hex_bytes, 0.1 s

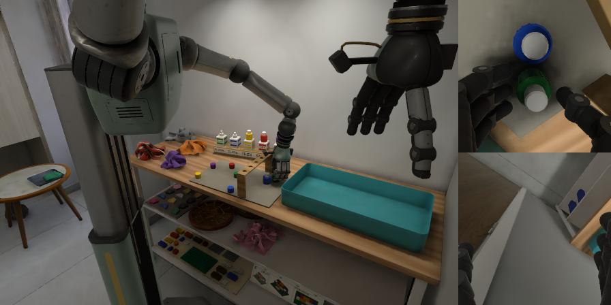R 227 159 369, 0 100 0, 0 0 100, 126, tips 0 -75 145, 23 74 147, 0 74 147, -23 74 147. L 195 624 1128, -16 99 5, -25 -9 96, 46, tips 0 32 145, 23 -31 146, 0 -31 147, -23 -31 147. Base. Camera 670, -2 41 91, 100 5 0

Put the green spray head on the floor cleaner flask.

8008008008008008000008008008008008008008008008008008008008047FD82C800800800A2D800800800800800800800800800800800800800800800
